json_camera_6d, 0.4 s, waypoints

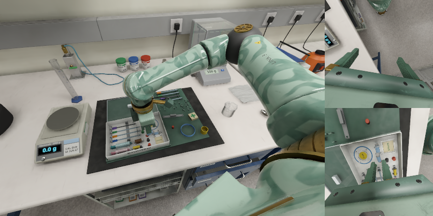R -57 79 533, 4 67 74, 29 70 -65, 18. L -462 233 151, 1 68 73, -38 68 -63, 110. Base. Camera 507, 0 -68 -73
{"right": {"position": [-0.057, 0.079, 0.533], "rotation": [0.956, -0.241, 0.169, 0.292, 0.698, -0.654], "gripper": 0.018}, "left": {"position": [-0.462, 0.233, 0.151], "rotation": [0.924, 0.276, -0.264, -0.382, 0.677, -0.629], "gripper": 0.110}, "base": [0.000, 0.000, 0.000]}

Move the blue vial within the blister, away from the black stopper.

{"right": {"position": [-0.056, 0.096, 0.552], "rotation": [0.954, -0.245, 0.173, 0.298, 0.697, -0.652], "gripper": 0.018}, "left": {"position": [-0.462, 0.233, 0.151], "rotation": [0.924, 0.276, -0.264, -0.382, 0.677, -0.629], "gripper": 0.110}, "base": [0.000, 0.000, 0.000]}
